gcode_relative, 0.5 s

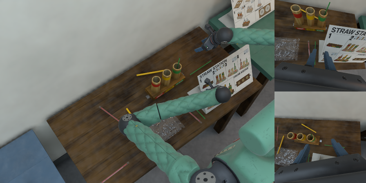R 730 -375 343, 51 18 -84, 31 -95 -1, 72. L 510 -230 254, 56 -13 -82, -19 -98 3, 26. Base. Camera 27 617 1876, 39 -29 -87, -60 -80 0

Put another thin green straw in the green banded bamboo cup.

T2 G91 G1 X-36.1 Y-0.6 Z-123.5 A1.7 B2.0 C7.9 S26.4
